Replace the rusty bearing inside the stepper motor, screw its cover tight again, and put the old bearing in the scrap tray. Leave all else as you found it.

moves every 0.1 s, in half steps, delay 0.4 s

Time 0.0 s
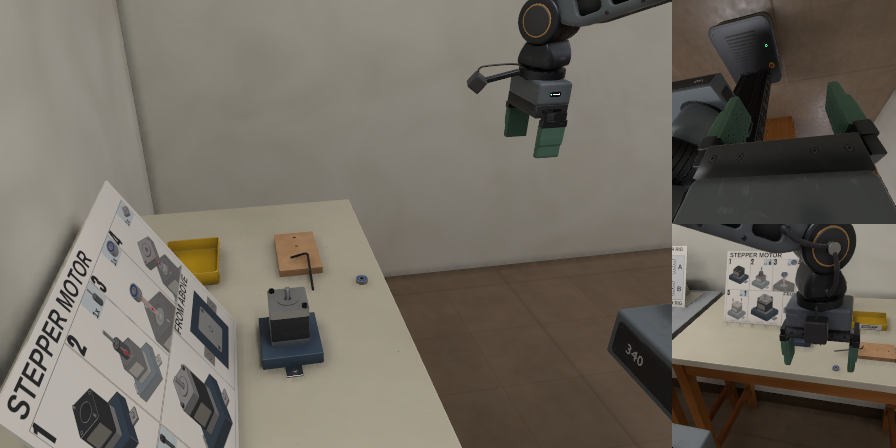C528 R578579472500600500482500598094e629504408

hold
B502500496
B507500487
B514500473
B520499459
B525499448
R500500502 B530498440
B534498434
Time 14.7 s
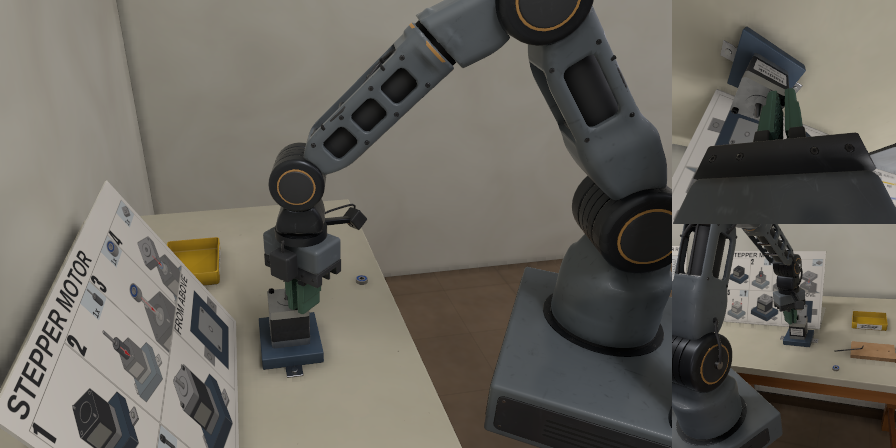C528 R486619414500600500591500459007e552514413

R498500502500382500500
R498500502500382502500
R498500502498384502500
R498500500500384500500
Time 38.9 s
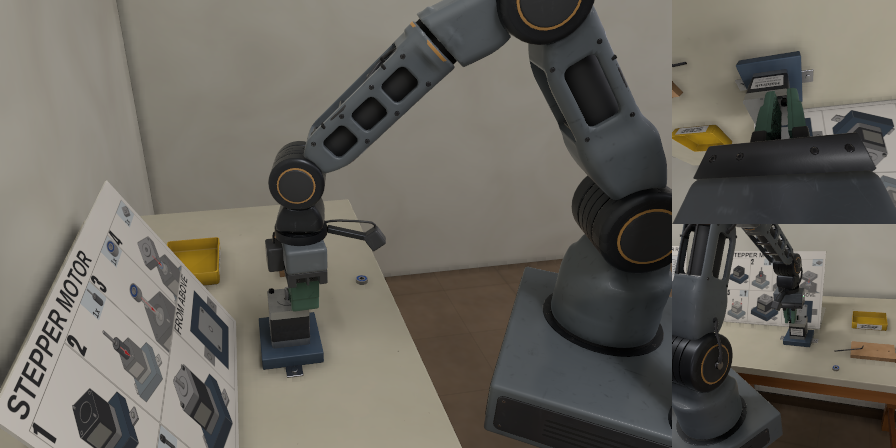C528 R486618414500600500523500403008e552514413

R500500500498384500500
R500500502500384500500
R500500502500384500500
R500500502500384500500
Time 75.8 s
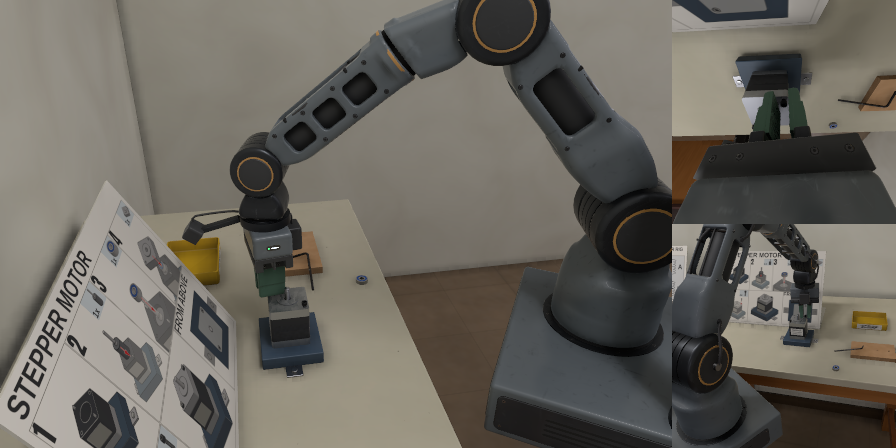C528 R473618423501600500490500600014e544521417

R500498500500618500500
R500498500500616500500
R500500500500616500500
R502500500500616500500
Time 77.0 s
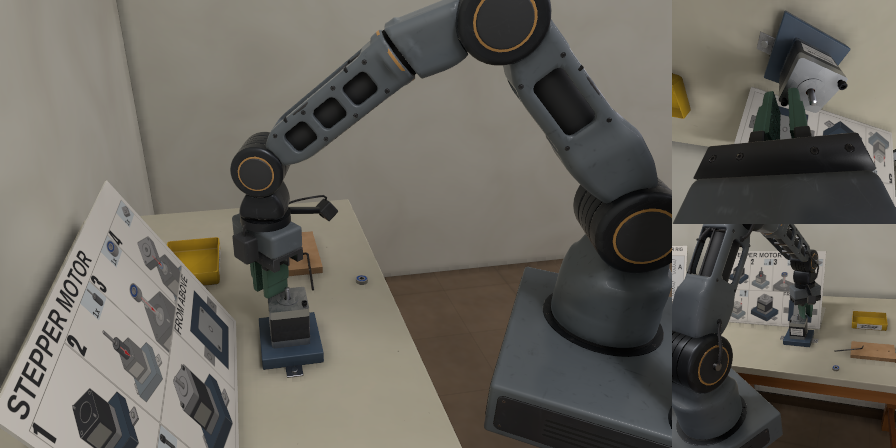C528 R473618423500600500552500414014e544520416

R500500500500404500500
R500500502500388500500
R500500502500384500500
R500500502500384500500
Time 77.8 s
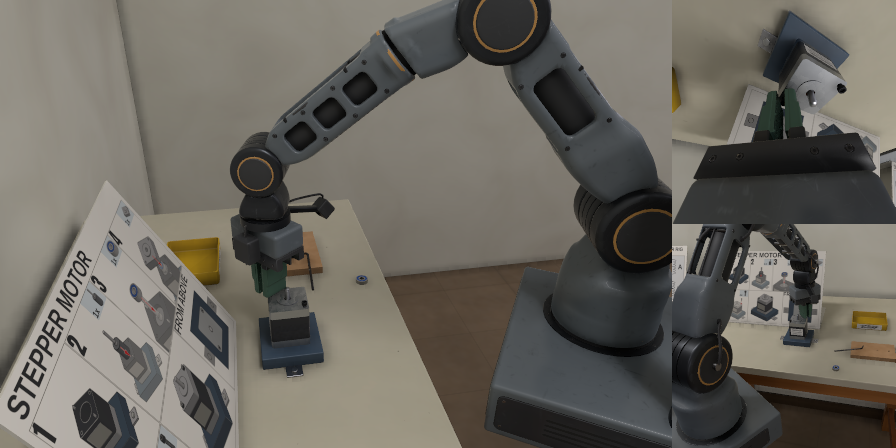C528 R473618423500600500588500453007e544520416

R498500502500384502500
R498500502500384502500
R498500502500384500500
R498500502500384500500
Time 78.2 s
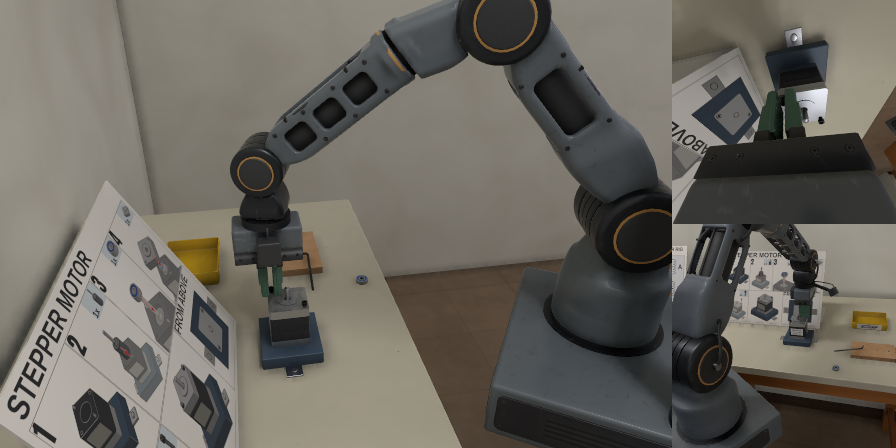C528 R473618423500600500592500539007e544521416

R496500501500384500500
R498500500500384500500
R498500500500384502500
R498500500498384502500
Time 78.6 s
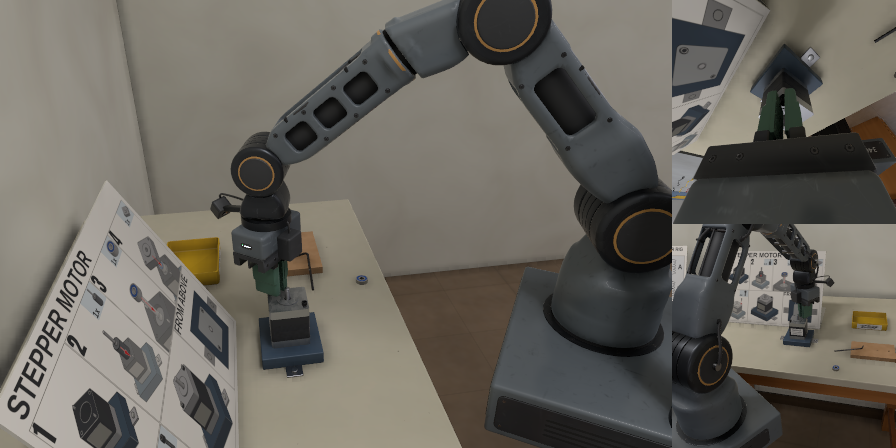C528 R473618423500600500527500596007e544520417

R498500500500384500500
R498500500500384500500
R498500500500384500500
R498500500500384500500
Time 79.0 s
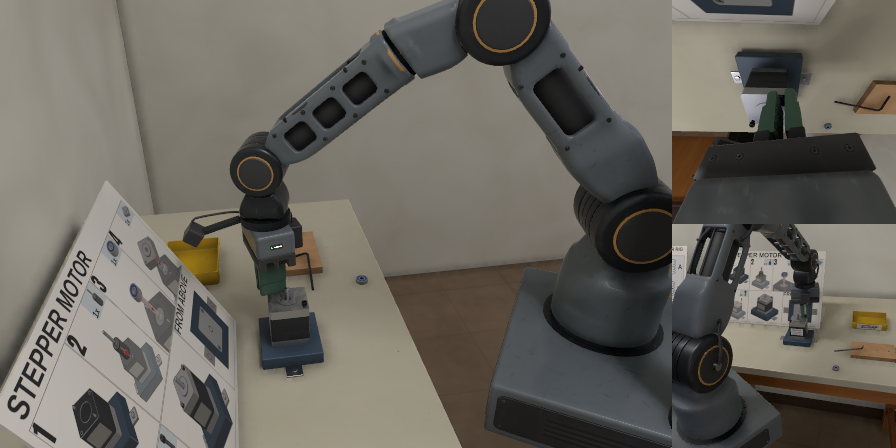C528 R473618423500600500442500582007e544520417

R500500498500382500500
R500500498498382502500
R500500500498384500500
R500500500500384500500
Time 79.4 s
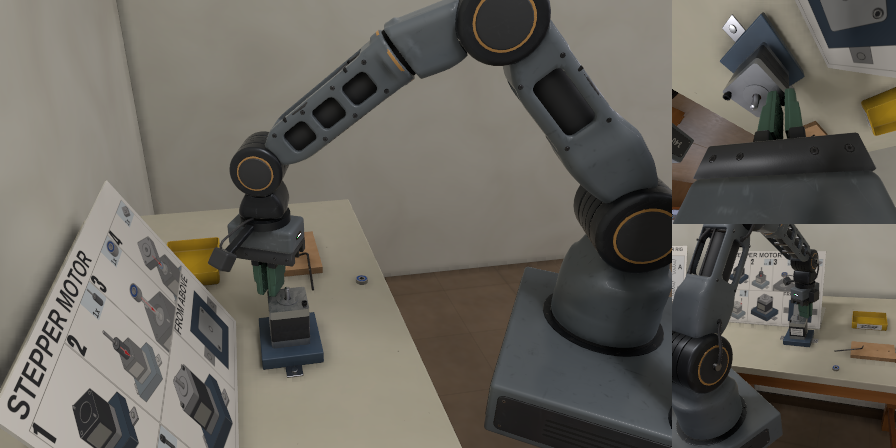C528 R473618423501600500400501506007e544521416

R500500500500392500510
R500500500500432500507
R500500500500474500500
hold
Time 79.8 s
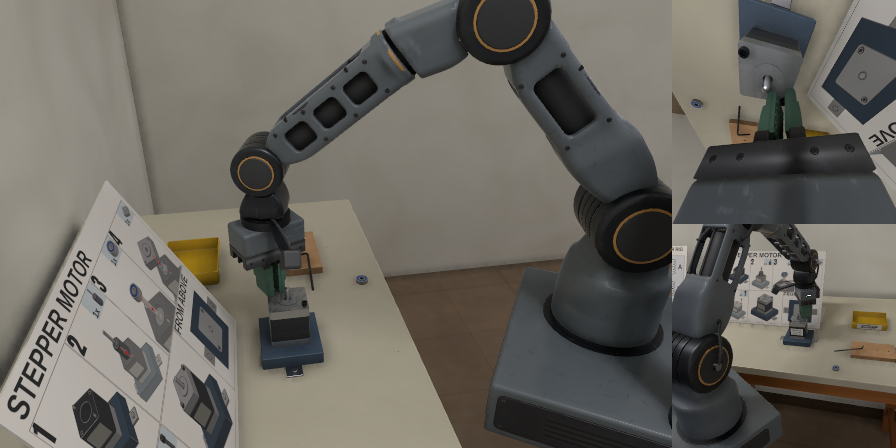C528 R473618423500600500433500426007e544520416

hold
hold
hold
hold
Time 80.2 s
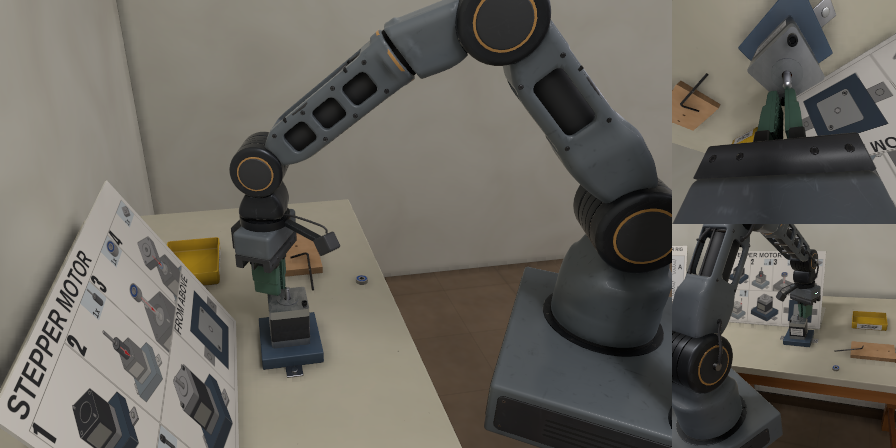C528 R473618423500600500470500405010e544520416

hold
R500488500500528500500
R500476500500556500540
R504470499500568500540
R508476497500572500540
R515486490500572500540
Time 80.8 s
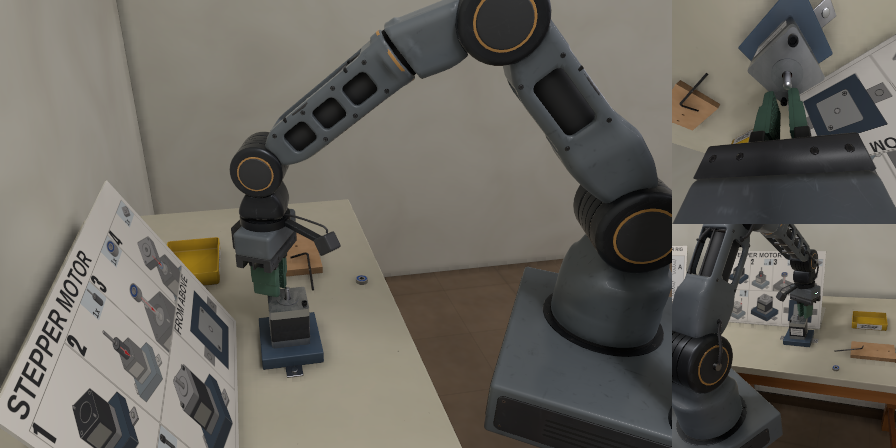C528 R473618423500600500467500406014e544520416

R522496483500572500540
R526502482500572500540
R524502484500564500540
R515502490500540500540
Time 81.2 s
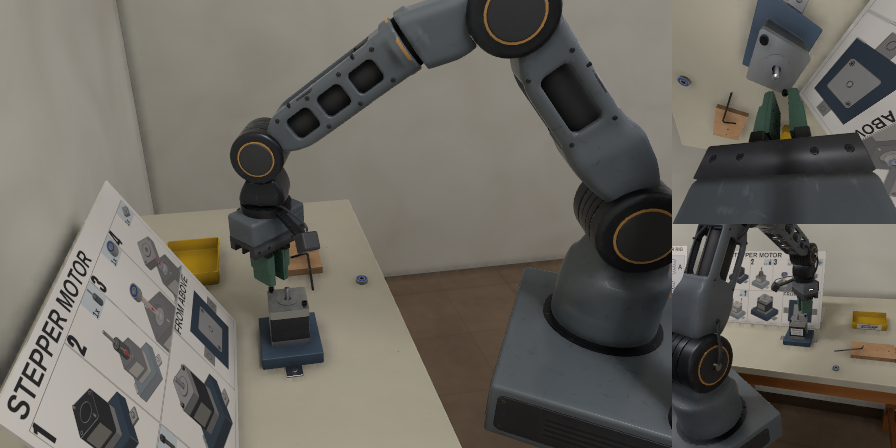C528 R474612423500600500424500435014e548517416

R506500497500514500540
R500500500500500498538
hold
R500500500500500500500
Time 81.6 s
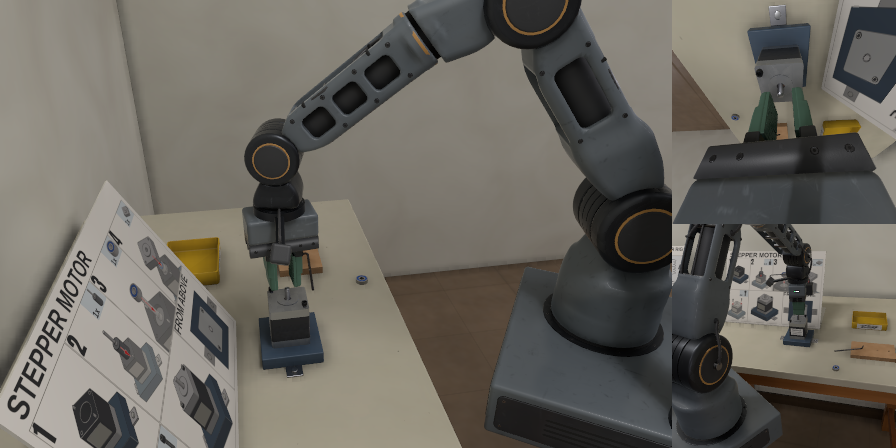C528 R479612419499600500402500480031e551515414

hold
hold
hold
R500524500
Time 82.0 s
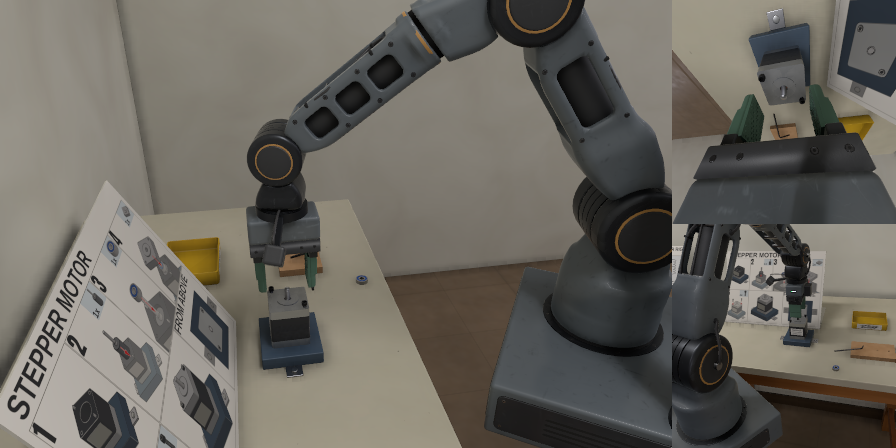C528 R480612419500600500402500482067e551515414

R500546500
R498544500
R500530500500500500460
R502516500500500500460
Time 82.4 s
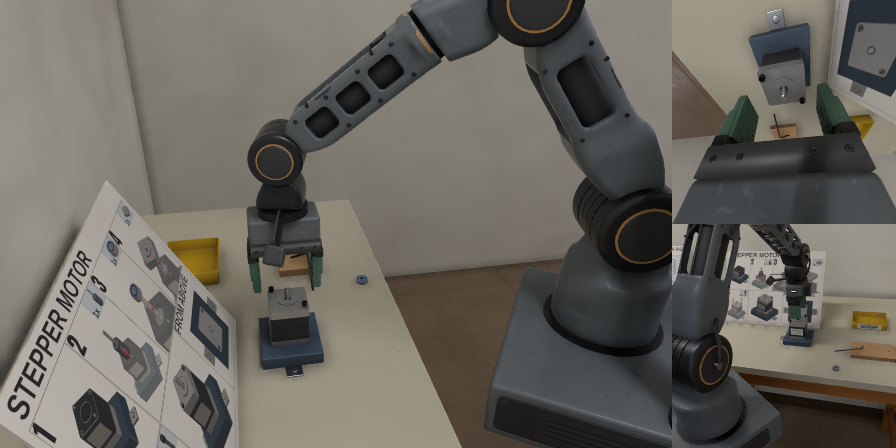C528 R480614419500600500402500482073e550516414

R500508500500500500460
R500504500500500500460
R500500500500500500460
R500500500500500500490
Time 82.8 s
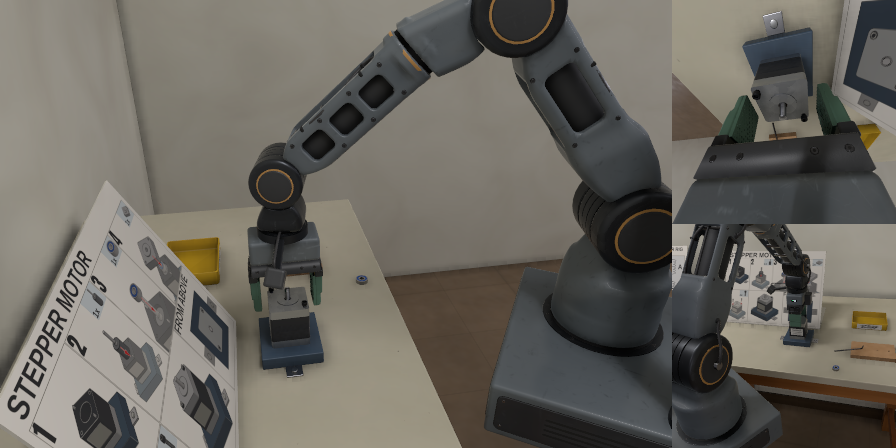C528 R480622419500600500402500482073e546518415

R500500500500500500490
R500500500500500500490
hold
hold
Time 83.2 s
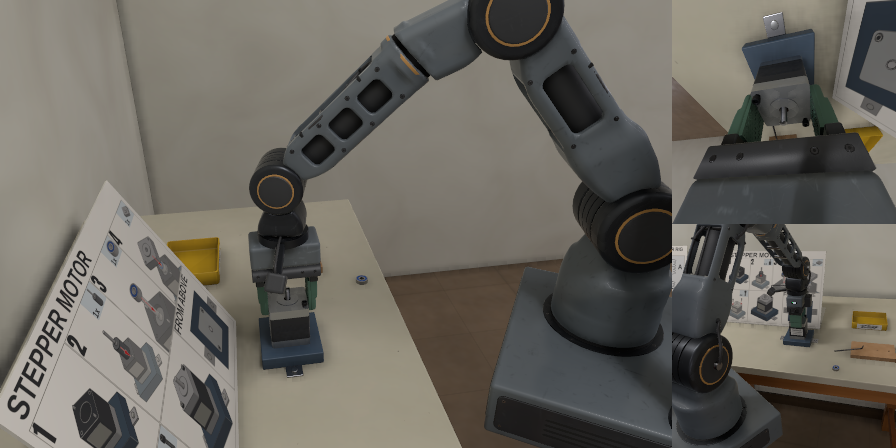C528 R480622419500600500402500482057e546519415

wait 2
R500486500
R500470500
R500454500
R503444495
R522444473
R543456449
R555484434
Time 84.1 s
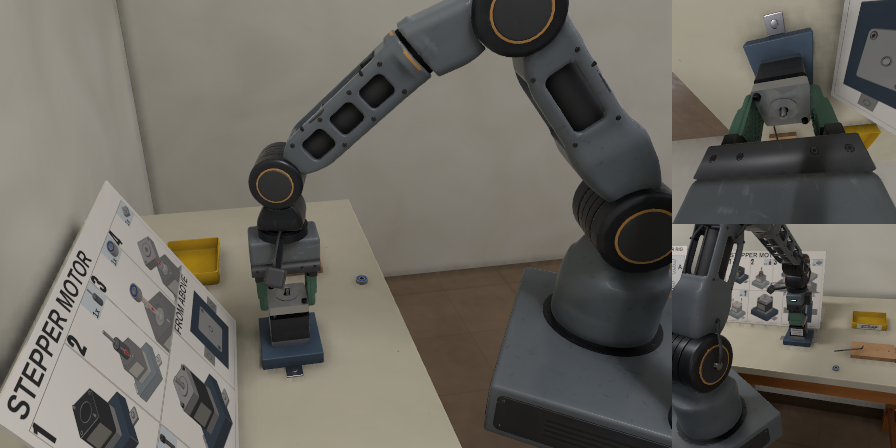C528 R480618419500600500402500482057e549517414

R557514431
R545552445
R533580459
R526592468
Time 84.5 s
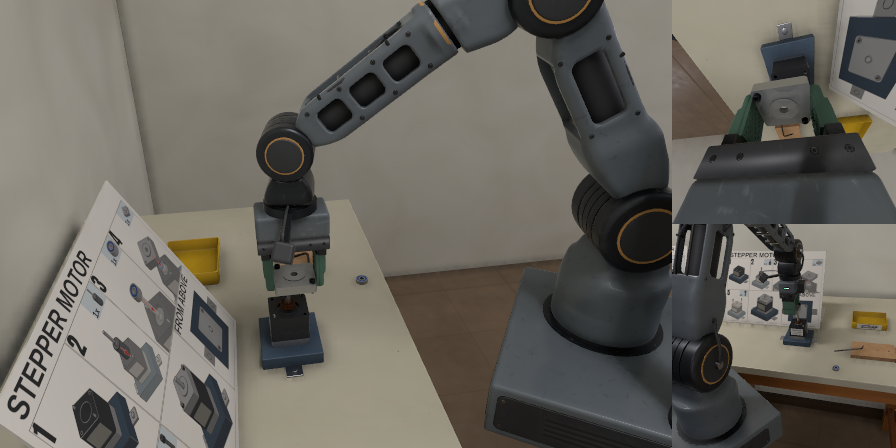C528 R486607411500600501402500482057e559511411

R524590470
R521576475
R514558482
R509530491
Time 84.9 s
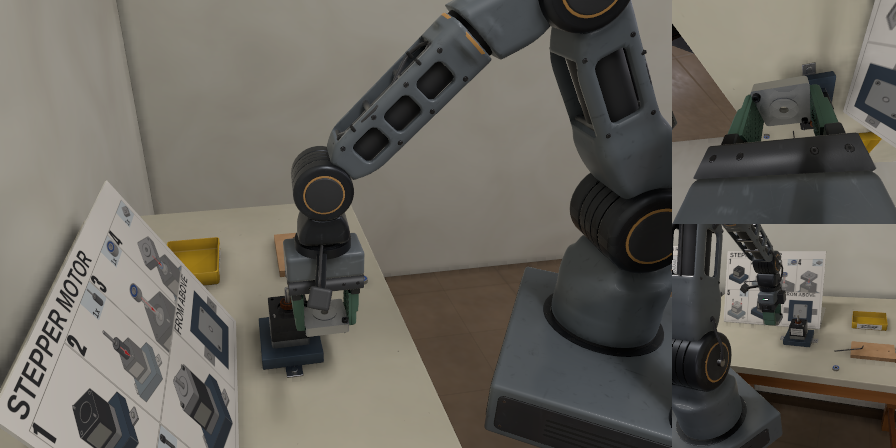C528 R495621399500600501402501482057e556513407

R504508497
hold
hold
R498506502
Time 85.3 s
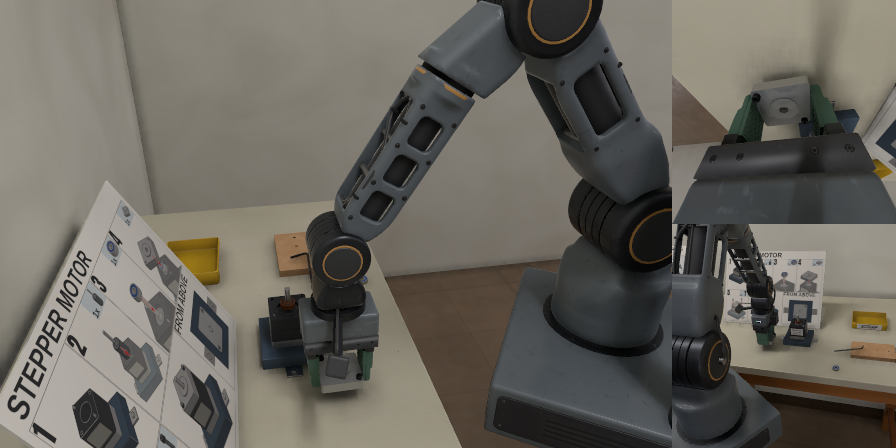C528 R499636394501600500402501482057e549517403

R498514502
R498516500
R498516500500500500516
R500510500
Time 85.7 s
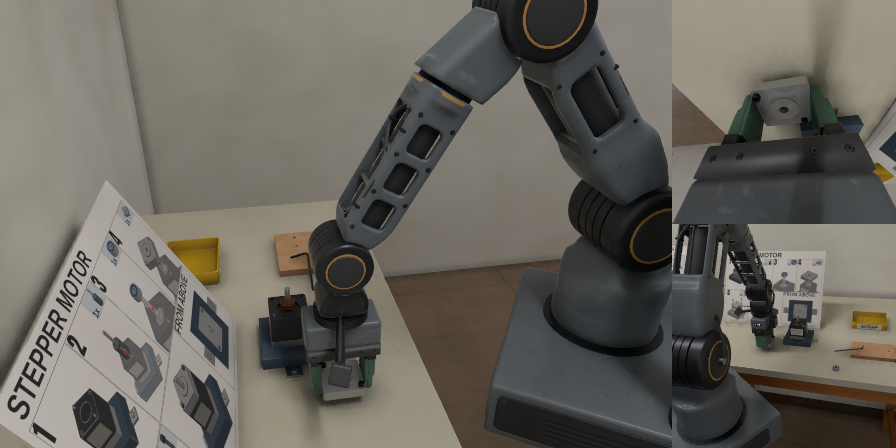C528 R499637394500600500402500482057e548518403

hold
hold
hold
hold
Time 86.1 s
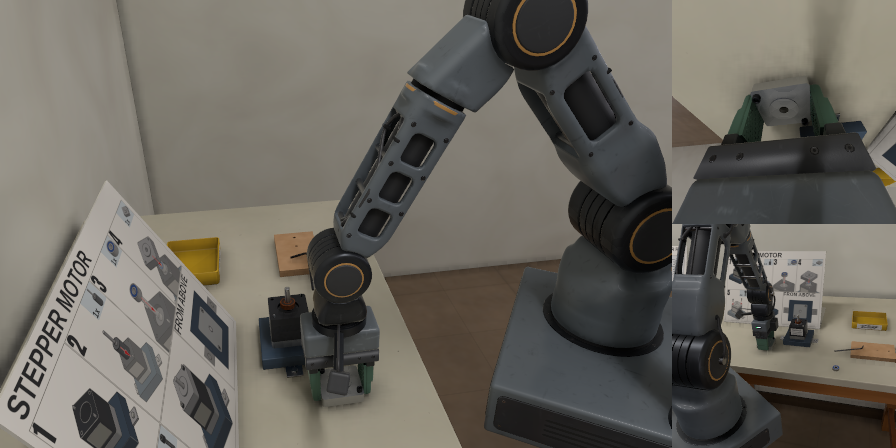C528 R499640394500600500402501482057e546519403

hold
hold
hold
hold
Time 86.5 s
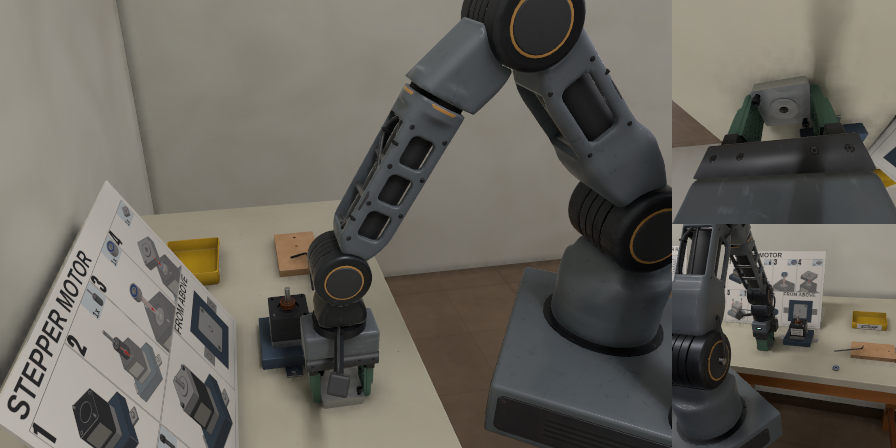C528 R499640394500600500402500482062e546519403

R500476502
R499448504500500500463
R486432518500504502500
R471430534500508500500
R464428544500508500500
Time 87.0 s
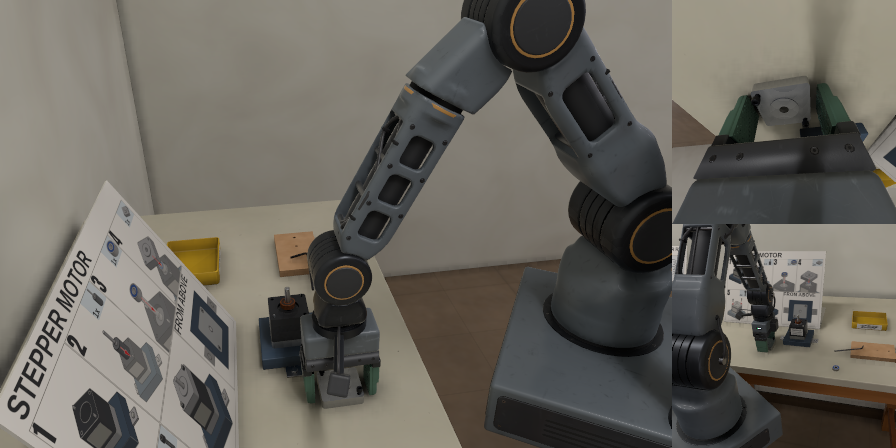C528 R499638394501600500402501482073e547518403

R464428545500508500500
R464428545500510500500
R460434548500510500500
R457454555500510500500
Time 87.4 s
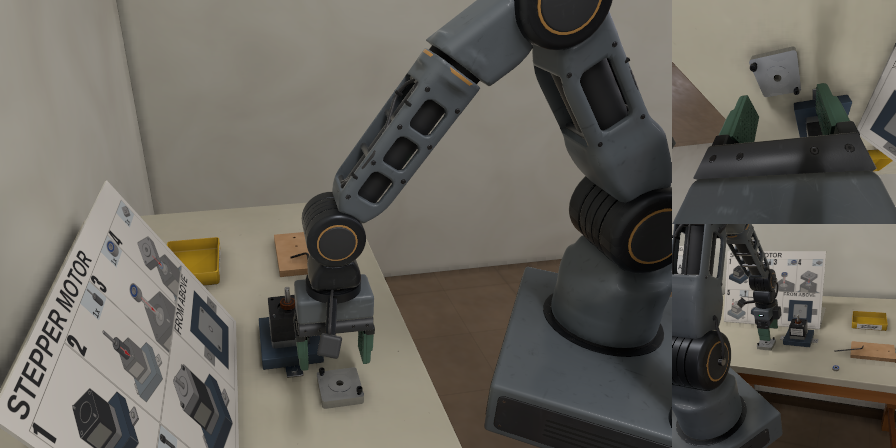C528 R495624400500600500401500486063e555513408

R456478557500510500500
R464510544500510500500
R479532525502508500500
R491526509
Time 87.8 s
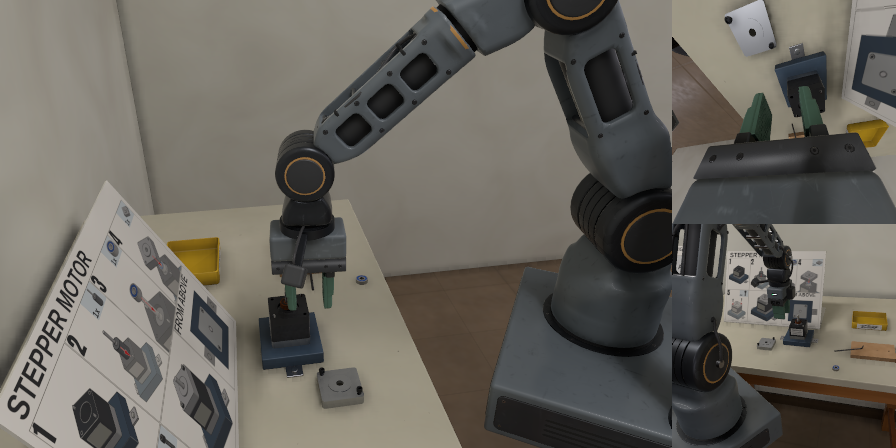C528 R486609410500600500400500493036e557512412

R496508503
R500500500
hold
R500504500
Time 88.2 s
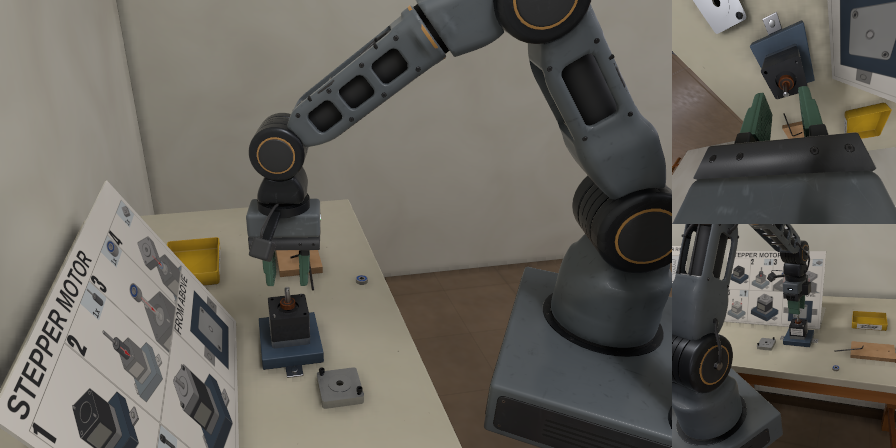C528 R480612419500600500400500499036e551515414

R500522500
R500542500
R500542500
R502530500500500500464
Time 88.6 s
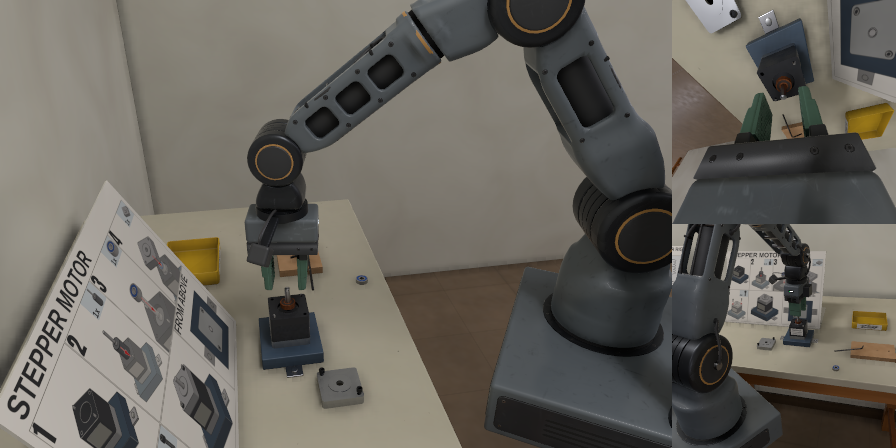C528 R480613419500600500400500499036e551515414

R502516500
R500508500
hold
hold
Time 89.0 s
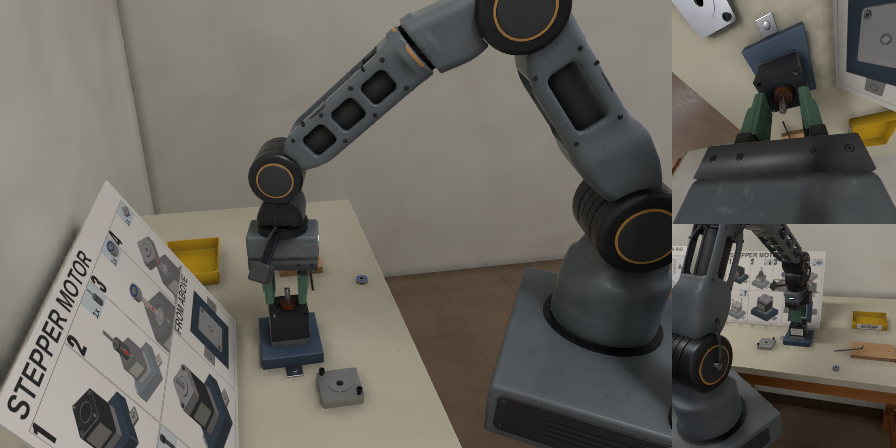C528 R480620419500600500400500499036e547518415

R500500500
hold
hold
hold
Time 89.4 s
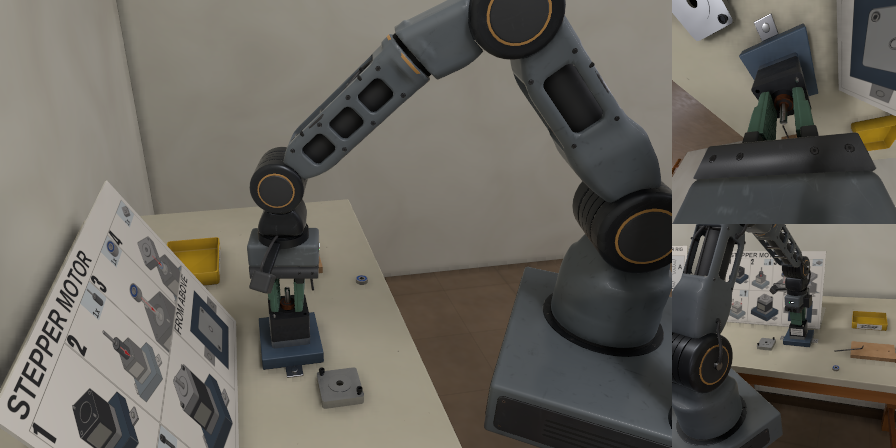C528 R480622419500600500400500499021e546518415

R500488500
R500474500
R500458500
R503450504
R520464527498502500500
R538484555498504500500
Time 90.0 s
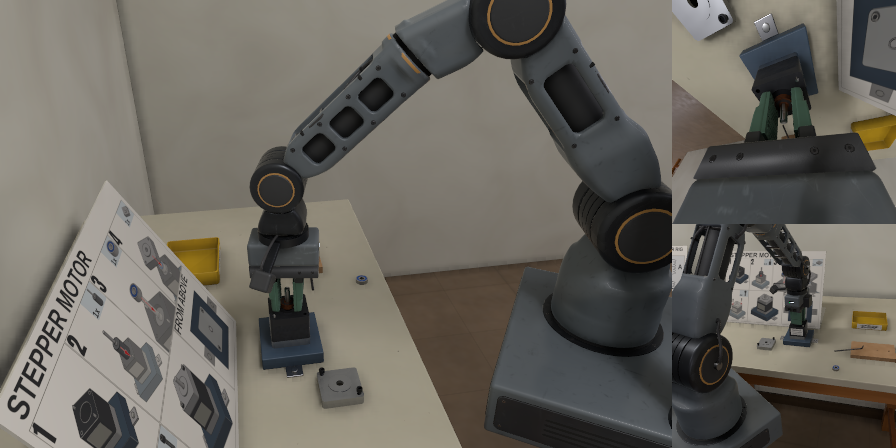C528 R480620419500600500400500499020e548517415

R546510568500506500500
R546530566502506500500
R543548561502506498500
R538558555500506498500
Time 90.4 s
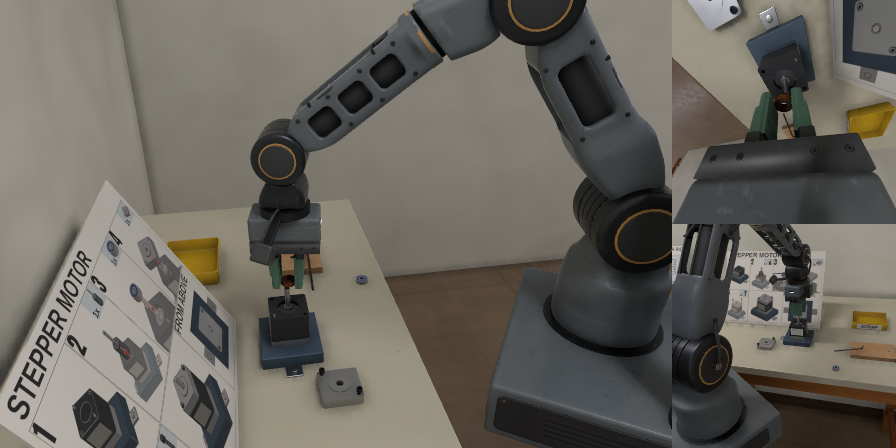C528 R483612423500600500400500500020e554513417

R528572540500506500500
R517578524502506500500
R508570511502506500500
R503552504
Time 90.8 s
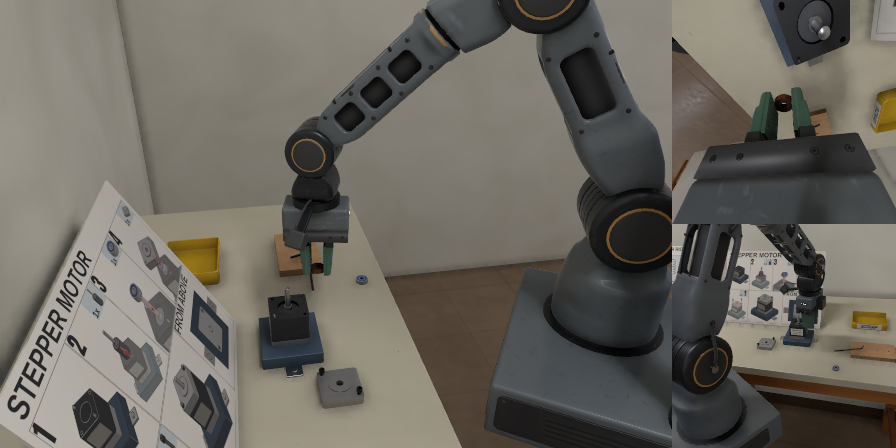C528 R493620437500600500400500505020e555514422

R500528500
hold
hold
hold
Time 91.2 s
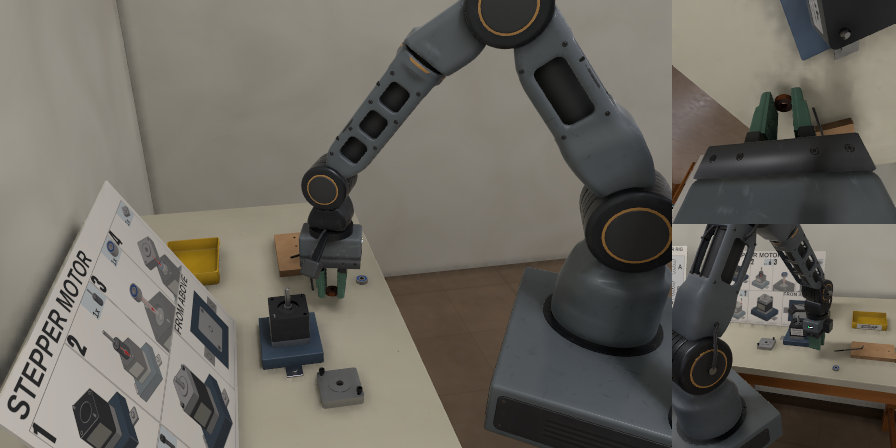C528 R496635442500600500400500509020e547520426

R500504500
R500510500
R500512502
R500512502500502500518
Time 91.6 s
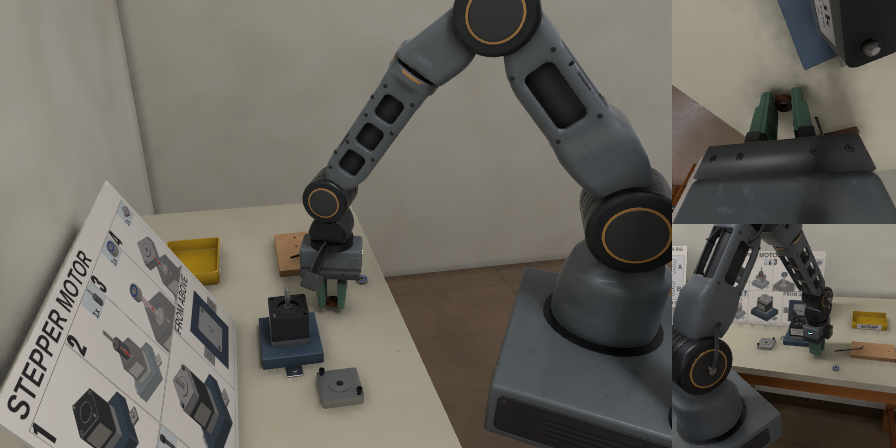C528 R496638442500600500400500509020e546520426

R500508500
hold
hold
hold
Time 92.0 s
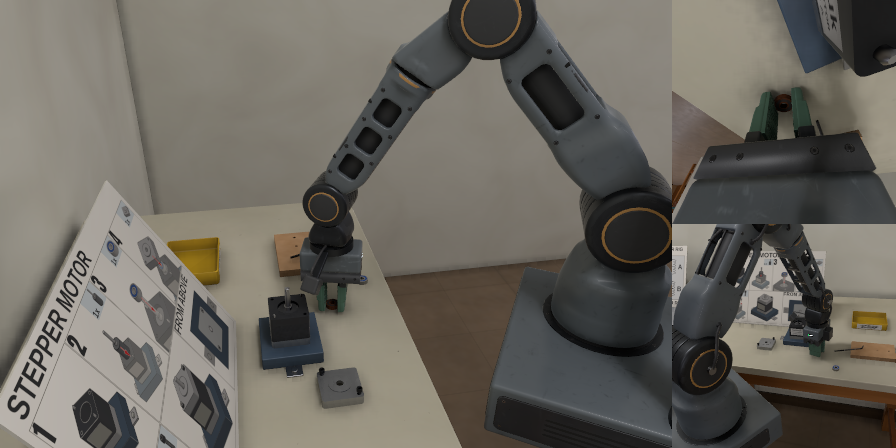C528 R496640442500600500400500510020e545521427

hold
hold
hold
R500486500
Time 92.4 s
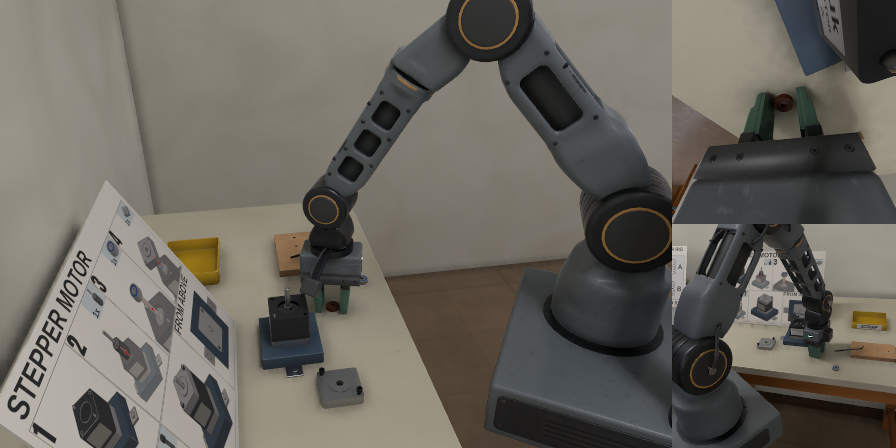C528 R496640442500600500401500510038e544522427

R503474506
R518470528
R534472552
R544480567
R546494568
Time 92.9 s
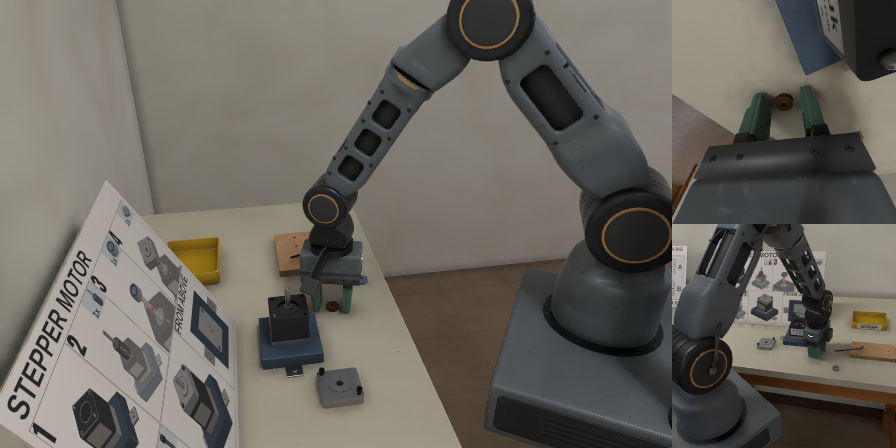C528 R496638442500600500401500510038e546520427

R539506559
R528512542
R515510522
hold
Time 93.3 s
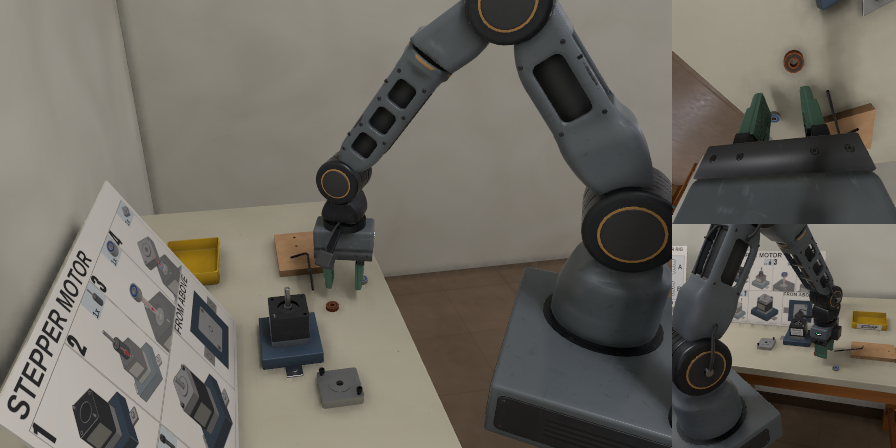C528 R504633454500600500401500510038e553517432

hold
hold
R500512502
R501524504
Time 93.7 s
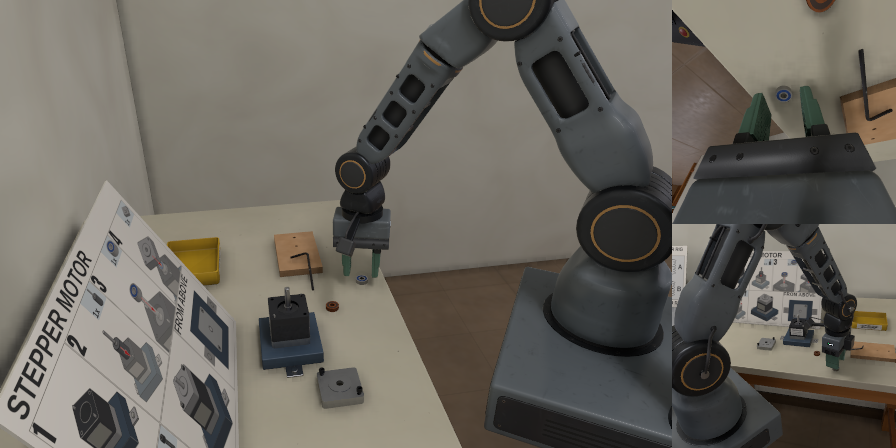C528 R509635462500600500401500510038e554517435

R501524504
R500516502500498500462
R502510500
R500508500
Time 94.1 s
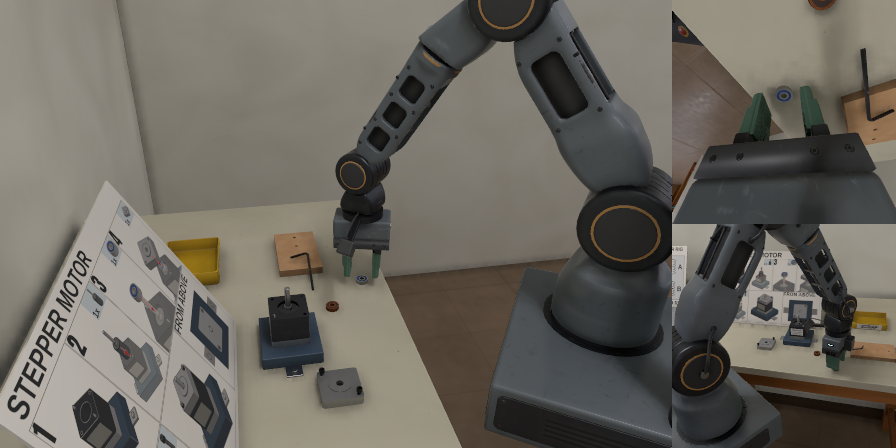C528 R509637462500600500401500510038e552519436

hold
R500500500
hold
hold
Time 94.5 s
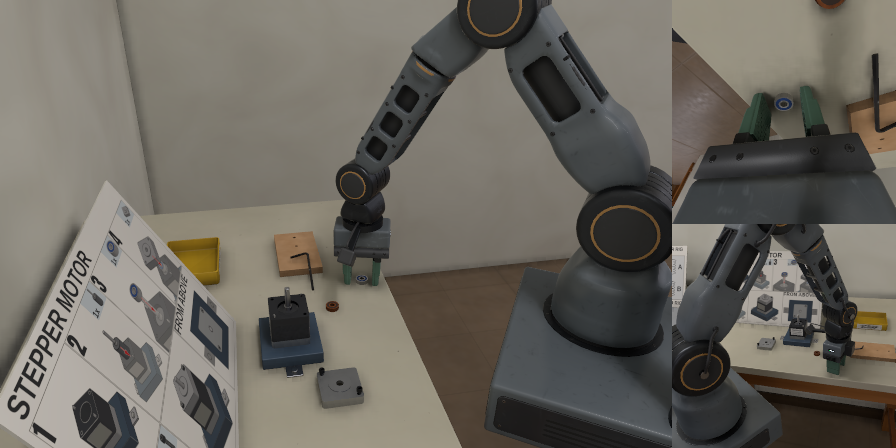C528 R509640462500600500400500509033e551520437

hold
hold
R495480491500504500500
R485458478500508500500
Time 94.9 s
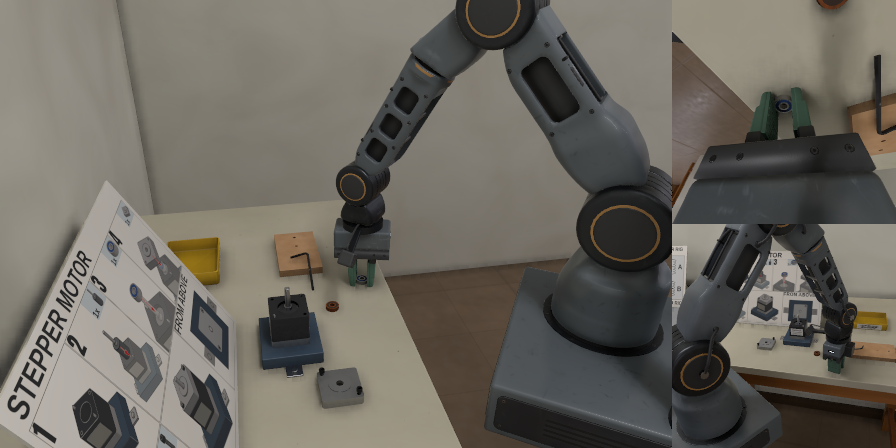C528 R509641462500600500400500509019e551520437

R474448459500514500500
R464446446500520500500
R459444439500522500500
R459444437498522500500
R457448437498520500500
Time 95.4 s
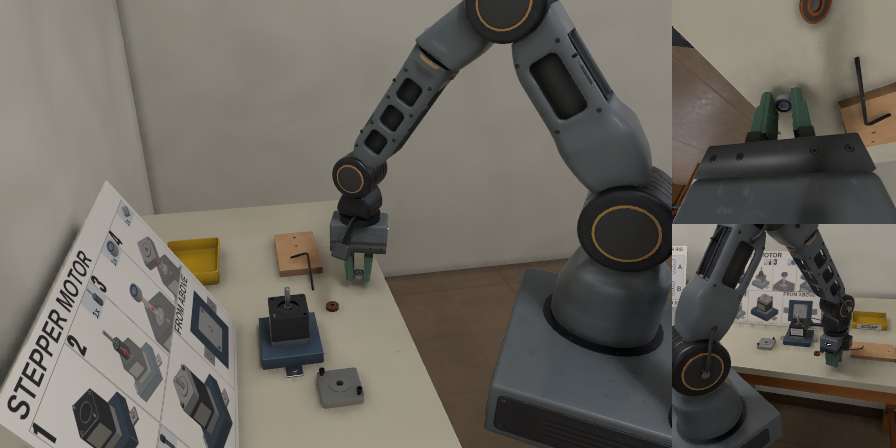C528 R505631456500600501402500518019e554517432

R457452435498520500500
R455452436500522500500
R454454434500522500500
R454466430498522500500
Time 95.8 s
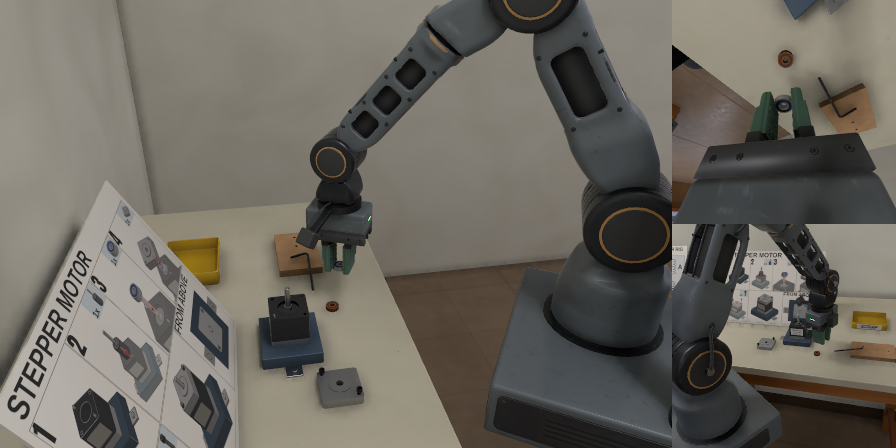C528 R496621443500600500405500532019e556513424

R454480432498522500500
R460498443500518500500
R472510458500514500500
R485510478
